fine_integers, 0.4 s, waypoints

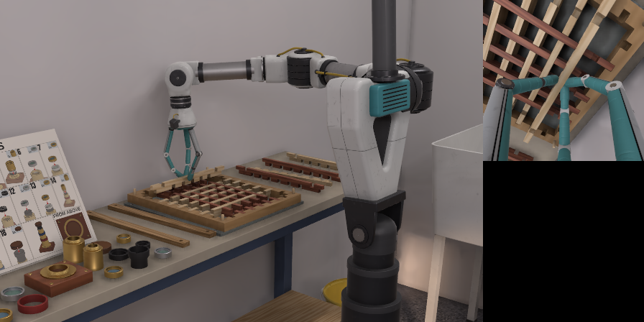R 654 -26 67, -6 -1 -100, 100 0 -6, 7, tips 0 -15 199, 6 5 197, -5 5 197. Base. Camera -864 1458 689, 64 -73 -26, -75 -66 0
65434,-2599,6687,-21906,-21987,758,678,0,-1493,19878,566,499,19708,-457,515,19736,0,0,0

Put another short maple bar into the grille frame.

65628,-2577,4942,-22105,-21982,1049,0,0,-408,19574,36,-250,19406,127,-353,19361,1,-4,0
